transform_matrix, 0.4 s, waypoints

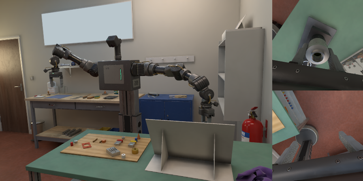R 454 -365 390, 0 0 -100, 0 -100 0, 110. L 314 826 139, 0 0 -100, 75 66 0, 51. Base. Camera 1616 1050 557, -87 -48 -14, -48 88 -4
right matrix: 1.000 0.000 -0.001 0.454 0.000 -1.000 0.000 -0.365 -0.001 0.000 -1.000 0.390; gripper: 0.110
left matrix: -0.661 0.751 -0.001 0.314 0.751 0.661 -0.002 0.826 -0.001 -0.003 -1.000 0.139; gripper: 0.051
base: 0.000 0.000 0.000

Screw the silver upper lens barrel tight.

left matrix: 0.256 0.967 -0.003 0.314 0.967 -0.256 0.000 0.826 -0.001 -0.003 -1.000 0.139; gripper: 0.042
